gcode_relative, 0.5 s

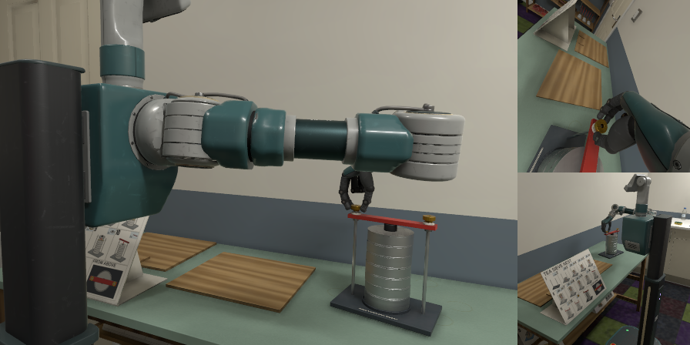R 526 -285 250, 2 1 -100, 26 96 1, 23, tips 16 26 124, 24 64 125, 6 62 126, -10 41 66, -22 39 60. Base. Camera -368 -553 416, 84 53 -10, 53 -85 2

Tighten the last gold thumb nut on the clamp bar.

G91 G1 X-0.6 Y-0.2 Z0.0 A-0.2 B0.0 C-2.2 S17.8
M100 (thumb) 0.3 3.2 0.3
M100 (index) -0.4 -3.4 0.2
M100 (middle) -0.1 1.9 -0.6
M100 (base) 0.1 0.1 0.1
